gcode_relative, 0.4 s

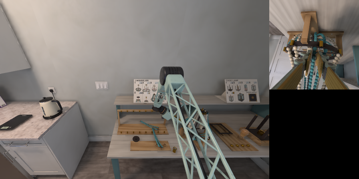R 805 -319 163, -18 -84 -52, 98 -22 2, 19. Base. Camera 72 209 907, 91 -1 -42, -1 -100 0

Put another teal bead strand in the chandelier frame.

G91 G1 X-1.0 Y24.1 Z13.8 A6.0 B6.3 C6.3 S18.6
